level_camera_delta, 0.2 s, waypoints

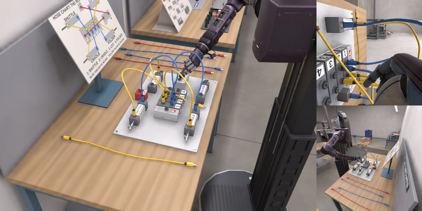R 121 822 1250, -73 68 -6, -5 -14 -99, 15, tips 10 20 104, 16 59 106, 5 36 62, -8 34 55, -18 34 49. Base. Camera 1839, 0 64 77, 100 1 0

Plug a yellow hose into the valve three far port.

R545491515500500500501t502500501i498500500m500500500r500499500l500499501 B501500500
